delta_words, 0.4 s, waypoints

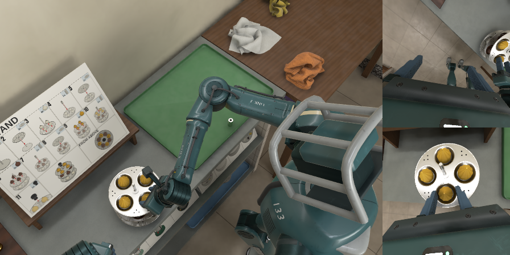R -144 1141 433, -48 84 26, 48 1 88, 44. L -225 989 164, 0 100 0, 28 0 96, 110. Base. Camera 1292, -1 86 52, 100 1 0

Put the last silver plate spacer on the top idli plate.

R right 51 up 19 away 56 tipaway 1 ccw 13 tipleft 1 L right 0 B500500500
